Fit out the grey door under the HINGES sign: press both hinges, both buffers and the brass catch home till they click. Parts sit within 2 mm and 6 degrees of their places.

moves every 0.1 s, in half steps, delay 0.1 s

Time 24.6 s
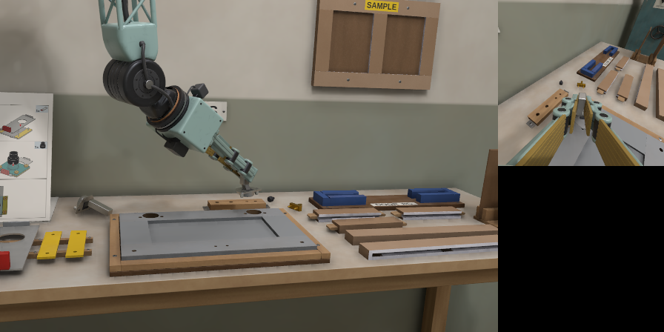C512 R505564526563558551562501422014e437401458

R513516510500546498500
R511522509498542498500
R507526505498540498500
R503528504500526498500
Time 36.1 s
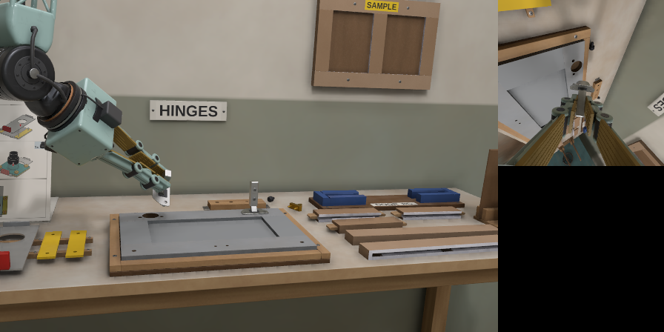C512 R464564491561560551479449584017e416396462

R527512398450506456500
R521514400448506460500
R513518416453506468500
R509522432460506475500
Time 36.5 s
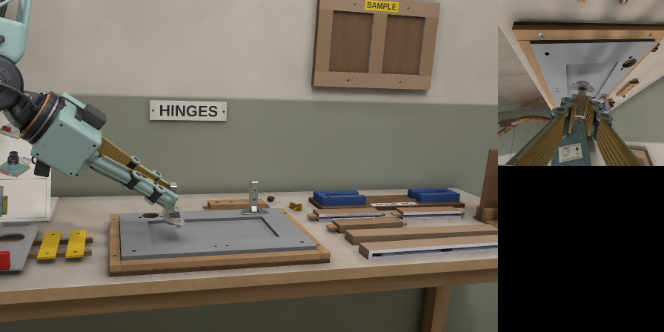C512 R468566474576556534471483594017e409404470

R505524459476504485500
R500522482489502493500
R499518494496502499500
R500514498
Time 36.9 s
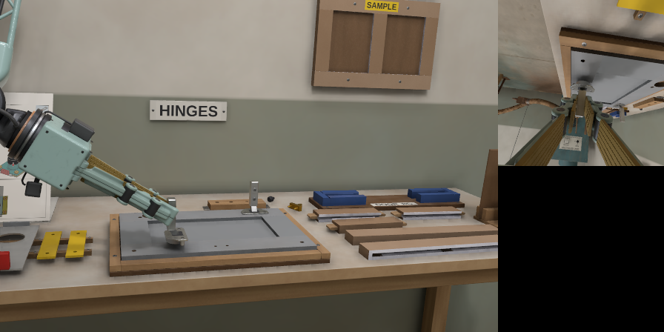C512 R469570466581553524472499596017e406412475

hold
R500504500500500500500
R500500500
hold
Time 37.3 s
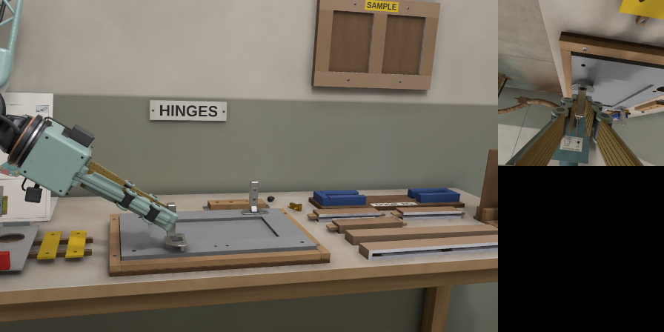C512 R469572466581553524472500596017e406413475

hold
hold
R500500500500500500523
hold
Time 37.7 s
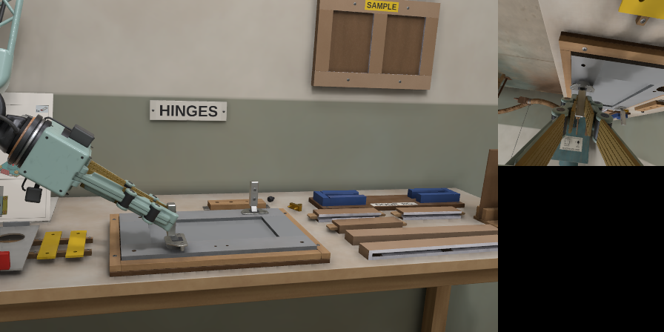C512 R469572466581553524472500596017e406413475

hold
hold
hold
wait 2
R492486497
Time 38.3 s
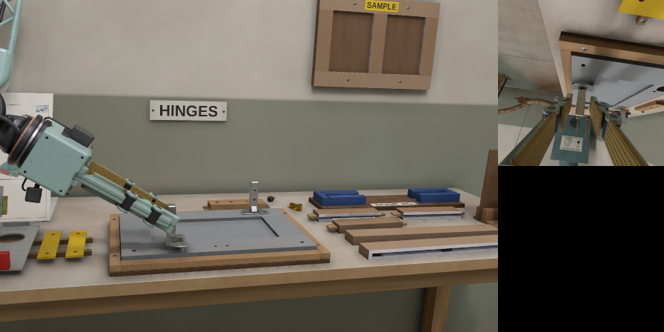C512 R469572466581553524472500596040e406413475

R483470494
R477454491505504507500
R477450491508510517500
R485458490516516530500
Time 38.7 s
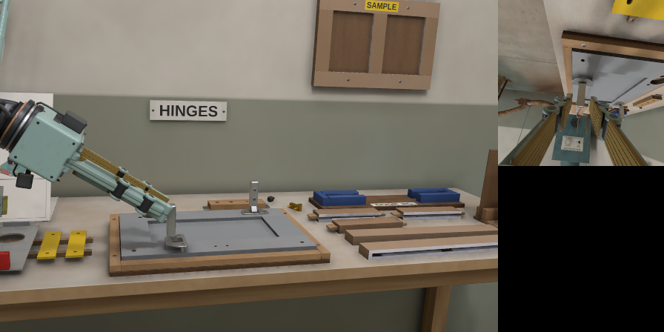C512 R464562464578558523477493597040e402400469

R493474493522522542500
R503484494527526549500
R505486493527526553500
R507486493529526555500
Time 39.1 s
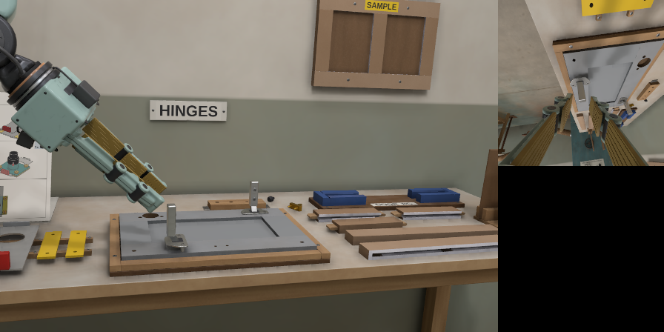C512 R464559463560577523501471596040e412378449

R511490492529526555500
R511492492527524551500
R513494492524520545500
R513496494521516540500
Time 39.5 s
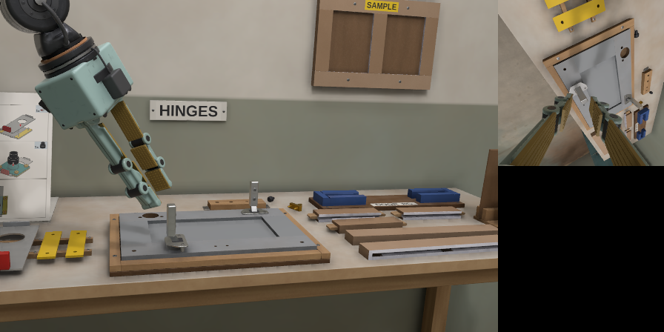C512 R466557462540587528526459588040e428366430

R511498494519514536500
R511498494519514534500
R511498494518514532500
R511500494516514530500
